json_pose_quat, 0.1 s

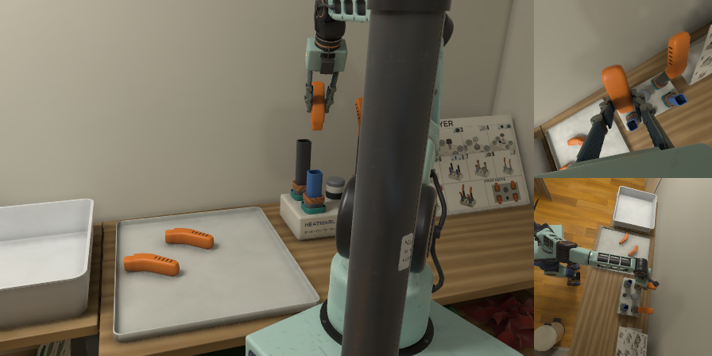R 644 -401 349, 38 -21 -90, -54 -84 -3, 35. Base. Camera -317 415 608, 77 -52 -35, -56 -83 1
{"arm": {"position": [0.644, -0.401, 0.349], "rotation": [0.049, 0.934, -0.280, 0.218], "gripper": 0.035}, "base": [0.000, 0.000, 0.000]}

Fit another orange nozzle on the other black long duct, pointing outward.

{"arm": {"position": [0.657, -0.387, 0.350], "rotation": [0.040, 0.946, -0.212, 0.241], "gripper": 0.000}}
